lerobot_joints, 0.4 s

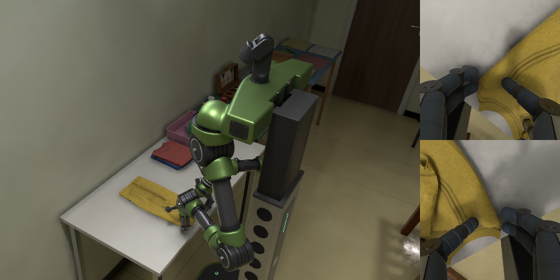R joints -47 -34 127 10 -52 165, 234 -33 20, 2 3 -100, -52 -85 -4, 31, tips 0 -24 145, 12 24 146, -12 23 147. L joints -30 -40 130 14 -49 160, 251 99 20, 3 -3 -100, 71 -71 4, 31, tips 0 24 146, 12 -23 147, -12 -23 146. Torso joints 629. Base. Camera -407 1178 1328, 38 -74 -55, -86 -50 8
{"right_j1.pos": -46.7, "right_j2.pos": -34.1, "right_j3.pos": 127.2, "right_j4.pos": 10.4, "right_j5.pos": -52.0, "right_j6.pos": 164.6, "right_grip.pos": 24, "right_thumb_x.pos": 0.0, "right_thumb_y.pos": -24.2, "right_thumb_z.pos": 145.3, "right_index_x.pos": 11.5, "right_index_y.pos": 23.5, "right_index_z.pos": 146.5, "right_middle_x.pos": -11.5, "right_middle_y.pos": 23.4, "right_middle_z.pos": 146.6, "left_j1.pos": -29.7, "left_j2.pos": -39.7, "left_j3.pos": 129.6, "left_j4.pos": 13.6, "left_j5.pos": -49.5, "left_j6.pos": 159.6, "left_grip.pos": 24, "left_thumb_x.pos": 0.0, "left_thumb_y.pos": 24.5, "left_thumb_z.pos": 145.5, "left_index_x.pos": 11.5, "left_index_y.pos": -23.4, "left_index_z.pos": 146.8, "left_middle_x.pos": -11.5, "left_middle_y.pos": -23.1, "left_middle_z.pos": 146.4, "t1.pos": 629.0, "forward.pos": 0.0, "left.pos": 0.0, "turn_left.pos": 0.0}

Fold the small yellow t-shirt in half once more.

{"right_j1.pos": -46.7, "right_j2.pos": -34.0, "right_j3.pos": 126.5, "right_j4.pos": 10.5, "right_j5.pos": -51.5, "right_j6.pos": 164.5, "right_grip.pos": 26, "right_thumb_x.pos": 0.0, "right_thumb_y.pos": -26.5, "right_thumb_z.pos": 146.1, "right_index_x.pos": 11.5, "right_index_y.pos": 23.2, "right_index_z.pos": 146.4, "right_middle_x.pos": -11.5, "right_middle_y.pos": 23.5, "right_middle_z.pos": 146.5, "left_j1.pos": -29.6, "left_j2.pos": -39.6, "left_j3.pos": 129.1, "left_j4.pos": 13.7, "left_j5.pos": -49.1, "left_j6.pos": 159.4, "left_grip.pos": 24, "left_thumb_x.pos": 0.0, "left_thumb_y.pos": 24.6, "left_thumb_z.pos": 145.5, "left_index_x.pos": 11.5, "left_index_y.pos": -23.9, "left_index_z.pos": 146.8, "left_middle_x.pos": -11.5, "left_middle_y.pos": -23.2, "left_middle_z.pos": 146.3, "t1.pos": 628.7, "forward.pos": 0.0, "left.pos": 0.1, "turn_left.pos": 0.0}
